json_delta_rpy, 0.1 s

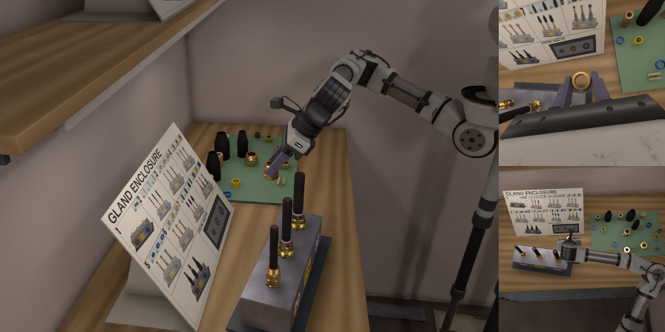R 738 238 196, 56 9 -82, 15 -99 0, 35. Base. Camera 563 1127 708, 22 -84 -49, -97 -24 -1

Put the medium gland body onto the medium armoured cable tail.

{"arm": {"position": {"x": -7.2, "y": 17.1, "z": 11.2}, "rotation": {"roll": 0.0, "pitch": 0.0, "yaw": 0.9}, "grip": 0.22}}
